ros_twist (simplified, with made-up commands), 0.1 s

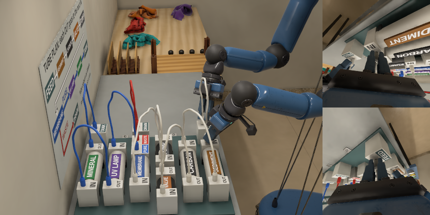R 586 44 99, 30 41 -86, -80 60 1, 13. L 604 176 100, 31 -40 -86, 79 62 0, 13. Base. Camera 969 1288 848, -16 -86 -48, -98 20 -3

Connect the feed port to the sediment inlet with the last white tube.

right_twist: {linear: {x: 0.005, y: -0.002, z: -0.027}, angular: {x: -0.01, y: 0.01, z: 0.67}}
right_gripper: {position: 0.000}
left_twist: {linear: {x: -0.004, y: -0.005, z: -0.023}, angular: {x: 0.03, y: 0.04, z: 0.74}}
left_gripper: {position: 0.000}
cmd_vel: {linear: {x: 0.000, y: 0.000}, angular: {z: 0.00}}
